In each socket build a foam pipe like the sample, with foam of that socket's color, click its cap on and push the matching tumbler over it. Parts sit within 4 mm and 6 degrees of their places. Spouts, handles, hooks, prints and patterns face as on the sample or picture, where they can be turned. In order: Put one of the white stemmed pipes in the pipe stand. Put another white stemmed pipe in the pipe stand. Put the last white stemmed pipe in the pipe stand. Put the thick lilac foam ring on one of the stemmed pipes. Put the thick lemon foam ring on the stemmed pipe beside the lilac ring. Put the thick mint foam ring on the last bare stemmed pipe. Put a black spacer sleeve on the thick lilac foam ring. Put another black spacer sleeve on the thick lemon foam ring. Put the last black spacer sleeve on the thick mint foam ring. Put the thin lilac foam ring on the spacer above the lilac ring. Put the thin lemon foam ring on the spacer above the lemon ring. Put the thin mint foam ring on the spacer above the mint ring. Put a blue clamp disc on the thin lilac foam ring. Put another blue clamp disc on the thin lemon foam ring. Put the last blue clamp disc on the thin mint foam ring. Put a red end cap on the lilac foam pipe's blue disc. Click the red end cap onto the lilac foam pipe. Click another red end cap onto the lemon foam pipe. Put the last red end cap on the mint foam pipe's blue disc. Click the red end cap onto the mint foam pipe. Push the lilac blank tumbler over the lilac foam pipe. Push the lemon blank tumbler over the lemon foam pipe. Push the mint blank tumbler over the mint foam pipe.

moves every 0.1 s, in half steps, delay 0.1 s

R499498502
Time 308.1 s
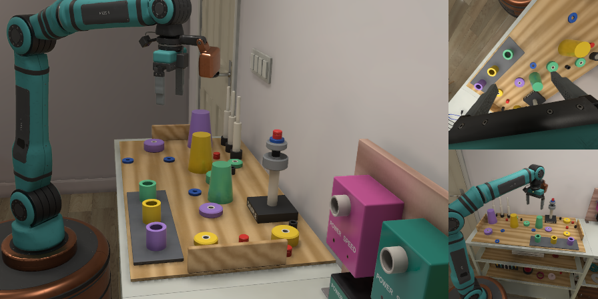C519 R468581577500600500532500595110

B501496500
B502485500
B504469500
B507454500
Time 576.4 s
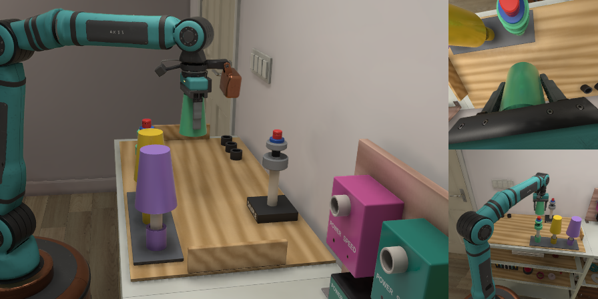C519 R482594571500600500469500595069

R397406478
R394418477
R392450478
R399484478
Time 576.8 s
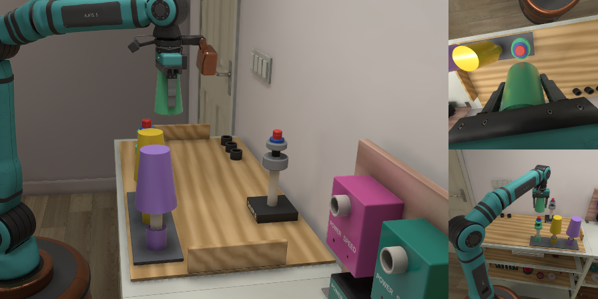C519 R466579567501600500469500595069

R425520483
R456536491
R482532497
hold
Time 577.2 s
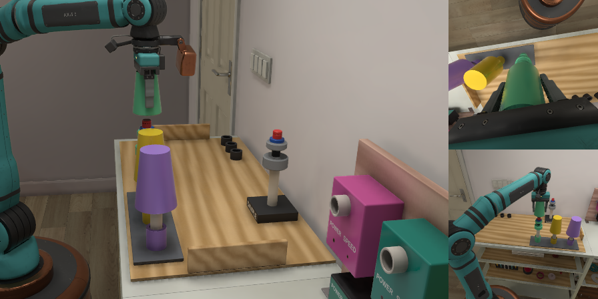C519 R454582564500600500469500595069

hold
hold
hold
R499518502
R499540502
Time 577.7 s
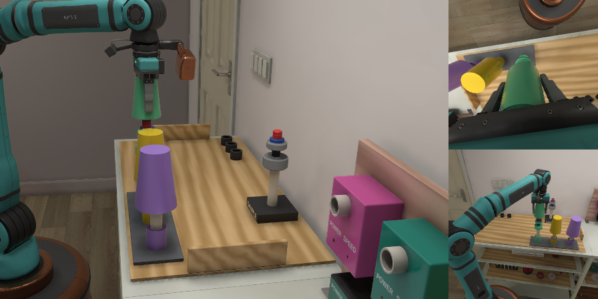C519 R454583564500600500469500595069

R499572502
R498592501
R496600501
R496596501
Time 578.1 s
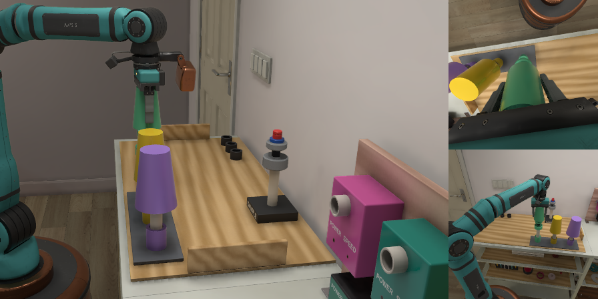C519 R454593564500600500469500595069

R497576503
R499556502
R498536501
R498526501
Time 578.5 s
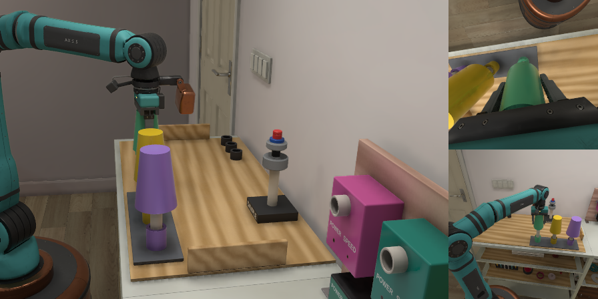C519 R454606564500600500469500595069

R498526501
R500528500
R498528501
R498526501
